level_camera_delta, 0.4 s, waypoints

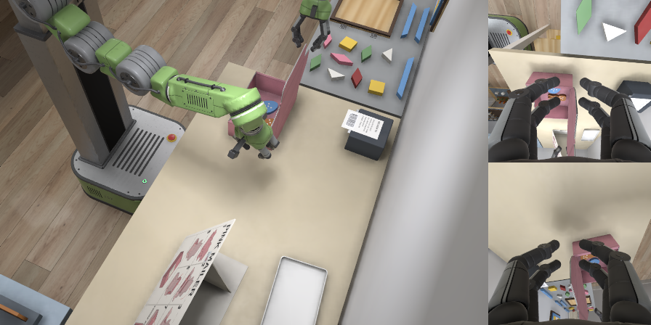R 60 1004 685, 16 95 25, -81 -2 59, 29, tips 19 -23 147, 18 23 147, -18 23 146, -18 -23 147. L 225 1002 1080, -11 95 -28, 94 1 -34, 30, tips 18 23 147, 18 -23 147, -18 -23 147, -18 23 147. Base. Camera 1179, 2 85 53, 100 -2 0

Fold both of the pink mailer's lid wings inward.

R522496522501476497501i500500500m500501500r500500500 L508496491499499500499t500500500i500500500m500500500r500500500 B500500500
